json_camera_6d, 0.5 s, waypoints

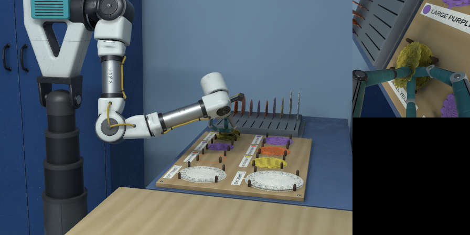R 186 44 1929, 21 50 84, -19 87 -46, 0, tips 0 -8 199, 4 3 199, -5 3 199. Base. Camera 1300, 0 -98 -22
{"arm": {"position": [0.186, 0.044, 1.929], "rotation": [0.959, 0.057, -0.276, -0.185, 0.866, -0.465], "gripper": 0.000, "thumb": [0.000, -0.008, 0.199], "index": [0.004, 0.003, 0.199], "middle": [-0.005, 0.003, 0.199]}, "base": [0.000, 0.000, 0.000]}

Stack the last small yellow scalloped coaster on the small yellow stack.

{"arm": {"position": [0.186, 0.061, 1.934], "rotation": [0.960, 0.058, -0.275, -0.186, 0.866, -0.465], "gripper": 0.009, "thumb": [0.000, -0.014, 0.199], "index": [0.010, 0.006, 0.199], "middle": [-0.010, 0.005, 0.199]}, "base": [0.000, 0.000, 0.000]}
